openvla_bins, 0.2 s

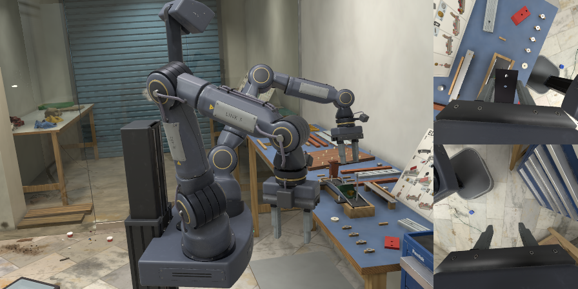R 163 194 889, 7 97 23, 88 5 -48, 55. L 486 56 1503, 9 100 -2, -92 8 -39, 47. Base. Camera 1499, -6 -97 -24

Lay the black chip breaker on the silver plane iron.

128 128 128 128 128 128 128 130 129 171 116 154 126 87 128 128 128
